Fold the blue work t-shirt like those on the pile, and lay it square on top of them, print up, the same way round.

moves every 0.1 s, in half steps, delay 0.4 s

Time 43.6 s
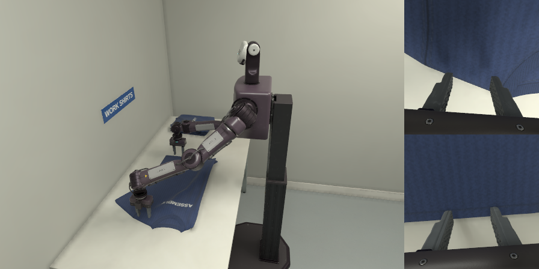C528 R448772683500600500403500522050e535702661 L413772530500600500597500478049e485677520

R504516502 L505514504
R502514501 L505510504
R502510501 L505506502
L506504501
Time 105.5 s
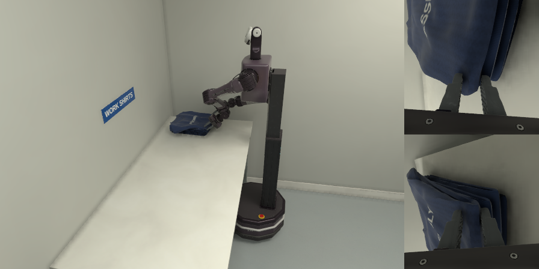C528 R514762826427564522562576482024e630702773 L497762769427564522562577482024e507670703

Le497524457
Le497520462
Le499518467
Le500516470
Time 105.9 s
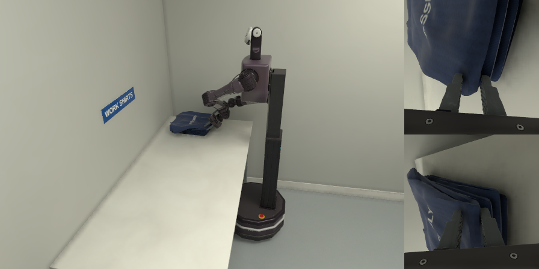C528 R514762826427564522562576482024e630702773 L497762769427564521562577482024e506672699

Le503514473
L499498497e503514477
Le504514480
Le508516482
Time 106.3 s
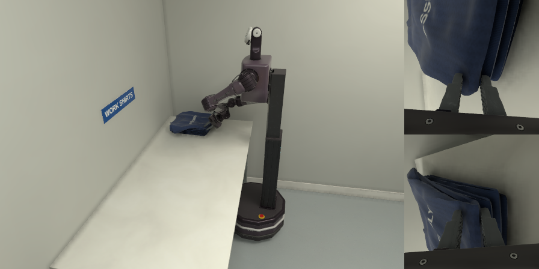C528 R514762826427564522562577482024e630702773 L497762769427564521562576482024e506678690

Le511516485
Le512516488
Le513518490
Le515520491
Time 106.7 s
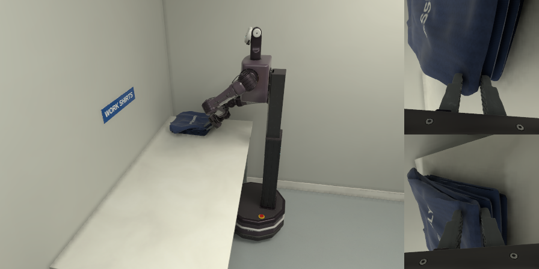C528 R514762826427564522562576482024e630702773 L497761769427564521562576482024e507681685

Le518522493
Le522522495
Le523524497
hold
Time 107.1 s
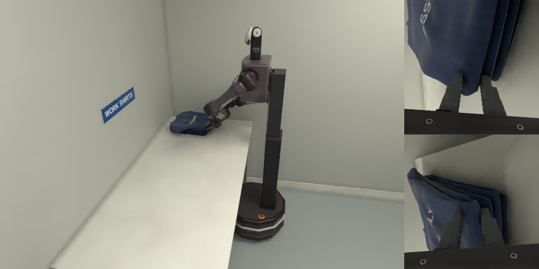C528 R514762826427564522562577482024e630702773 L497762769427565521562576482024e510685682

L503500497
R505498498 L506498496
R511498496 L511496496
R518494493 L518494493
